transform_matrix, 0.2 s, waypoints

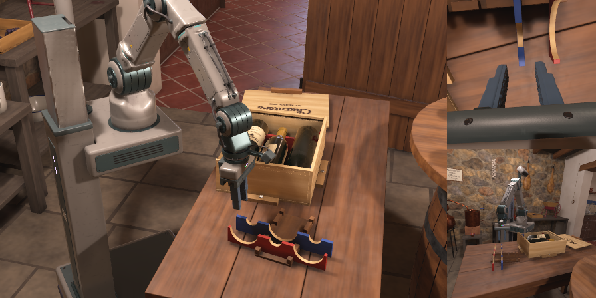R 135 -540 103, 5 -7 -100, -81 -59 0, 31. Base. Camera -449 -1513 913, 42 76 -50, 87 -48 0
matrix: 0.587 -0.808 0.049 0.135 -0.805 -0.589 -0.069 -0.540 0.085 0.001 -0.996 0.103; gripper: 0.031
base: 0.000 0.000 0.000

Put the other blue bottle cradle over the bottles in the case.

matrix: 0.586 -0.809 0.048 0.136 -0.806 -0.588 -0.068 -0.541 0.084 0.001 -0.996 0.080
